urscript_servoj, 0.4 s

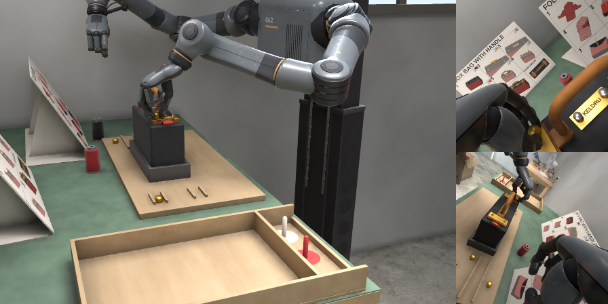R joints 31 71 -2 94 101 -91 -38, 559 -382 286, 0 0 -100, 50 87 0, 9, tips 17 29 107, 25 64 109, 6 44 75, -13 40 67. L joints 53 43 -51 111 43 -78 47, 596 34 194, 0 1 -100, -93 37 0, 10, tips 17 -36 122, 25 -64 124, 6 -61 124, -13 -41 59. Torso joints 697. Base. Camera 1211 1170 519, -57 -76 -32, -80 60 1
servoj([0.5489, 1.2346, -0.0417, 1.6393, 1.7603, -1.5813, -0.6668]) # right
rq_move(232) # right
set_thumb([0.017, 0.029, 0.107]) # right
set_index([0.025, 0.064, 0.109]) # right
set_middle([0.006, 0.044, 0.075]) # right
set_ring([-0.013, 0.040, 0.067]) # right
servoj([0.9165, 0.7473, -0.8816, 1.9460, 0.7430, -1.3573, 0.8279]) # left
rq_move(229) # left
set_thumb([0.017, -0.036, 0.122]) # left
set_index([0.025, -0.064, 0.124]) # left
set_middle([0.006, -0.061, 0.124]) # left
set_ring([-0.013, -0.041, 0.059]) # left
set_torso([0.697])
set_base([0.000, 0.000, 0.0000])

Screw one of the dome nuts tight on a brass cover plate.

servoj([0.5453, 1.2363, -0.0385, 1.6417, 1.7617, -1.5811, -0.6669]) # right
set_thumb([0.017, 0.028, 0.108]) # right
servoj([0.9700, 0.8004, -0.8010, 1.7938, 1.3298, -1.1773, -0.1015]) # left
rq_move(255) # left
set_thumb([0.020, -0.058, 0.113]) # left
set_index([0.024, -0.053, 0.120]) # left
set_middle([0.006, -0.051, 0.119]) # left
set_ring([-0.013, -0.042, 0.057]) # left
